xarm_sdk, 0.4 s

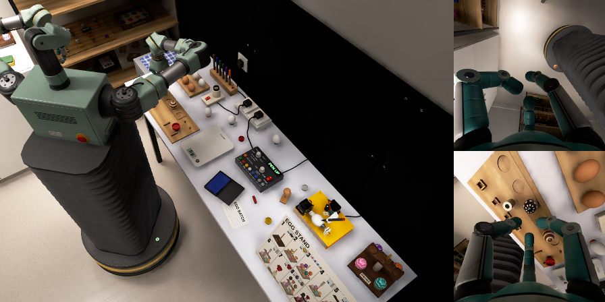R 518 -142 134, 6 8 -99, -33 -94 -10, 27, tips 0 -23 145, 19 11 145, -17 10 146. L 419 301 267, 0 0 -100, -1 -100 0, 10, tips 0 0 147, 16 -10 109, -16 -10 108. Base. Camera -732 -722 1362, 57 11 -81, 18 -98 0
right.set_servo_cartesian([517.7, -142.5, 134.2, -174.4, -1.7, -19.6])
right.set_gripper_position(161)
right.move_thumb(0.0, -23.3, 145.3)
right.move_index(18.8, 10.8, 144.8)
right.move_middle(-17.0, 9.7, 145.6)
left.set_servo_cartesian([419.5, 300.9, 266.6, 179.8, 0.0, -0.4])
left.set_gripper_position(58)
left.move_thumb(0.0, 0.3, 147.1)
left.move_index(16.3, -9.9, 108.5)
left.move_middle(-16.5, -9.7, 108.3)
base.move(0.0, 0.0, 0.0)

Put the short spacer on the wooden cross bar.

right.set_servo_cartesian([522.2, -76.5, 74.3, -179.7, 0.0, -10.5])
right.set_gripper_position(193)
right.move_thumb(0.0, -25.0, 147.0)
right.move_index(21.3, 11.9, 147.2)
right.move_middle(-20.7, 11.9, 146.7)
left.set_servo_cartesian([419.4, 301.8, 266.4, 179.8, 0.0, -0.4])
left.set_gripper_position(59)
left.move_thumb(0.0, 0.1, 146.7)
left.move_index(16.4, -10.0, 108.4)
left.move_middle(-16.6, -9.8, 108.2)
base.move(0.0, 0.1, 0.0)
